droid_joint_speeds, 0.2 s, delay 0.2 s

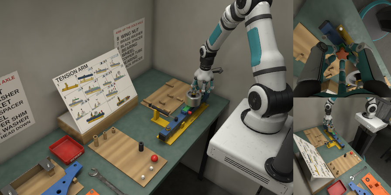R joints 38 35 114 -1 31 -125, 440 -296 128, 0 -1 -100, 4 100 -1, 39, tips 0 -27 146, 26 -8 146, 16 22 147, -16 22 147, -26 -8 146. Torso joints 834. Base. Camera -17 802 953, 49 -62 -61, -78 -63 2

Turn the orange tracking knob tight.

[0.00, -0.02, 0.00, 0.00, 0.02, 0.00, 0.76, 0.000, 0.000, 0.000, 0.000, 0.000, 0.000, 0.000, 0.000, 0.000, 0.000, 0.000, 0.000, 0.000, 0.000, 0.000, 0.000, 0.000, 0.000, 0.00]
